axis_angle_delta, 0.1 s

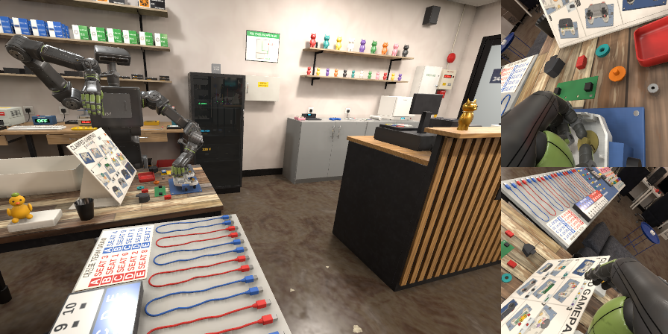R 424 -44 1106, 0 0 -100, 100 0 0, 96, tips 15 -12 123, 21 106 124, 4 106 125, -13 107 122, -28 104 102. L 540 293 772, -1 1 -100, -53 85 1, 1, tips 18 -34 106, 19 -56 107, 7 -44 73, -10 -40 65, -21 -39 59. Base. Camera 1747 137 1244, -86 40 -32, 41 91 4

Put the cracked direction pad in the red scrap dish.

right position: 0.0 0.0 0.0; rotation: 0.99 -0.16 -0.05 0.1
left position: 0.0 0.0 0.0; gripper: 0.0; thumb: 0.1 -0.3 -0.1; index: 0.1 0.3 -0.1; middle: 0.0 0.0 -0.3; ring: 0.0 0.0 -0.3; little: 0.1 0.0 -0.3
